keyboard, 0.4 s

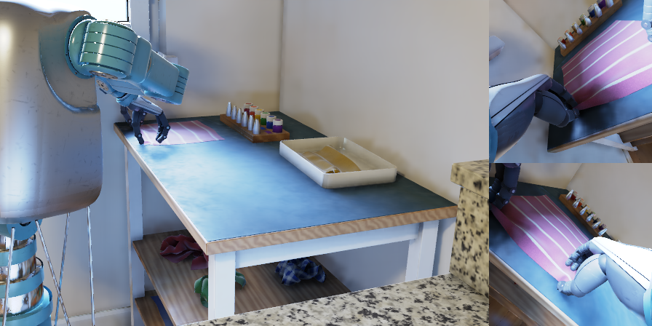R -263 492 1737, 4 100 2, 90 -4 43, 36, tips 15 21 124, 21 72 125, 4 72 125. L -338 494 1910, 5 100 4, -82 7 -57, 2, tips 16 -41 122, 21 -57 124, 5 -58 124. Base. Camera 508, 1 31 95, 100 -2 0

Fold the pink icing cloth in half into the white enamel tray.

R> x36 thumb 1 21 -5 index -1 -14 -3 middle 0 -8 -2 L> x2
